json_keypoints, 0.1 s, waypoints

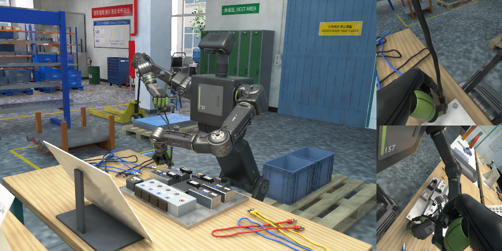R 298 -140 299, -1 0 -100, 0 100 0, 0, tips 18 36 106, 19 53 108, 6 45 63, -10 43 56, -22 41 51. L 285 -75 37, -42 26 -87, 25 95 16, 5, tips 15 -33 124, 16 -63 125, 6 -43 74, -10 -40 66, -21 -39 60. Base. Camera 1358 1113 612, -69 -69 -23, -71 70 3
{"right": {"points": [299.3, -140.3, 418.6, 298.0, -150.5, 298.6, 298.1, -130.5, 298.6], "thumb": [17.8, 36.1, 106.1], "index": [19.0, 52.5, 108.4], "middle": [6.5, 44.7, 62.7], "ring": [-10.0, 43.3, 55.9], "little": [-21.7, 41.5, 51.1]}, "left": {"points": [335.0, -105.5, 141.4, 288.2, -62.6, 38.8, 281.8, -86.9, 34.8], "thumb": [15.0, -32.9, 124.2], "index": [15.5, -63.3, 125.1], "middle": [6.1, -43.3, 73.7], "ring": [-9.5, -40.3, 65.5], "little": [-21.3, -39.2, 59.6]}, "base": [0.0, 0.0, 0.000]}

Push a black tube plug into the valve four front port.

{"right": {"points": [299.9, -139.9, 418.5, 298.5, -150.5, 298.5, 298.6, -129.7, 298.5], "thumb": [18.1, 42.6, 102.9], "index": [20.5, 45.7, 104.0], "middle": [6.5, 44.4, 63.3], "ring": [-10.0, 42.9, 55.7], "little": [-21.1, 40.5, 51.9]}, "left": {"points": [335.7, -104.2, 141.6, 287.4, -65.1, 38.4, 282.7, -84.3, 35.3], "thumb": [15.0, -37.5, 124.2], "index": [15.5, -59.3, 125.1], "middle": [6.1, -43.4, 73.1], "little": [-21.3, -39.3, 59.4]}, "base": [-0.7, 0.6, 0.000]}
